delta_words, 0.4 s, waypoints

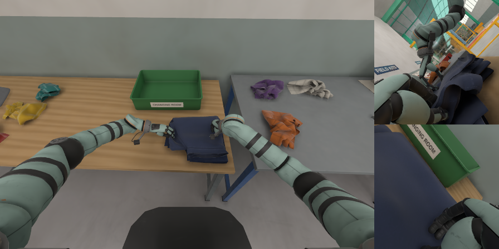R 142 597 426, 0 100 0, -22 0 98, 19, tips 13 23 104, 18 54 105, 4 55 105. L -81 598 405, 56 83 1, -83 56 -1, 0, tips 15 -39 104, 19 -50 107, 4 -43 105. Base. Head 0 48. Camera 649, 0 78 63, 100 0 0

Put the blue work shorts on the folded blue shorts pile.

R right 1 down 1 open 1t500499500i500500500m500501500 L left 4 down 1 away 1 tipaway 0t501481490i498520491m500505497 B500500500 E500500
